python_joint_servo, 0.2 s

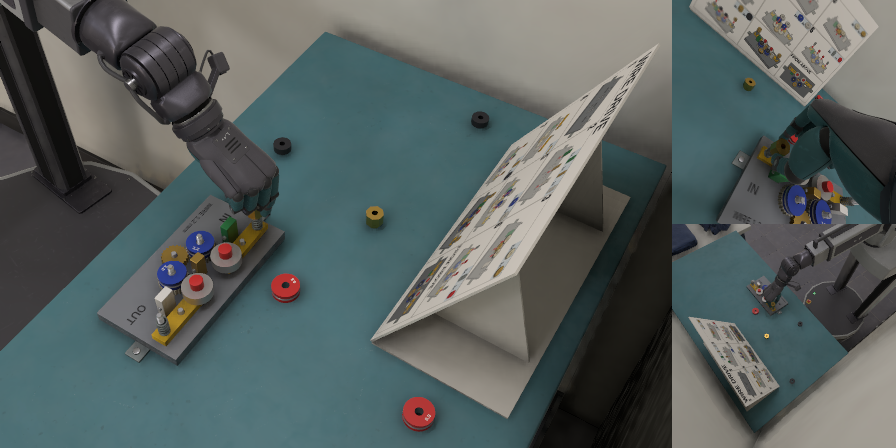R joints -1 82 60 6 -46 -9, 689 45 73, -1 1 -100, 99 14 -1, 3, tips 14 31 121, 17 66 122, 7 32 71, -8 28 65, -17 31 56. Torso joints 703. Base. Camera 1230 -417 890, -41 48 -77, 75 66 1
arm.servo_j([-0.023, 1.425, 0.060, 0.108, -0.797, -0.160])
arm.gripper.move(0.003)
arm.move_thumb(0.014, 0.031, 0.121)
arm.move_index(0.017, 0.066, 0.122)
arm.move_middle(0.007, 0.032, 0.071)
arm.move_ring(-0.008, 0.028, 0.065)
arm.move_little(-0.017, 0.031, 0.056)
torso.move(0.703)
base.move(0.000, 0.000, 0.000)

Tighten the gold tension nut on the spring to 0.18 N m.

arm.servo_j([-0.123, 1.426, 0.060, -0.341, -0.862, 0.589])
arm.gripper.move(0.000)
arm.move_thumb(0.017, 0.045, 0.116)
arm.move_index(0.018, 0.050, 0.118)
arm.move_ring(-0.008, 0.029, 0.064)
arm.move_little(-0.017, 0.031, 0.058)
